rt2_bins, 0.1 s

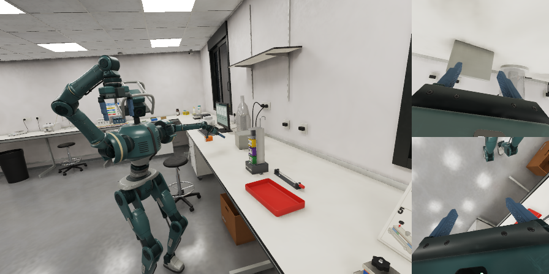R 320 -303 1392, 0 0 -100, 0 100 0, 110. L 239 758 1028, 57 56 -60, -71 71 -1, 80. Base. Camera 1071 -791 1463, -53 81 -24, 84 53 -9

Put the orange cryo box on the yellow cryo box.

0 128 128 128 128 128 128 0 116 142 126 128 128 128 69 128 128 128
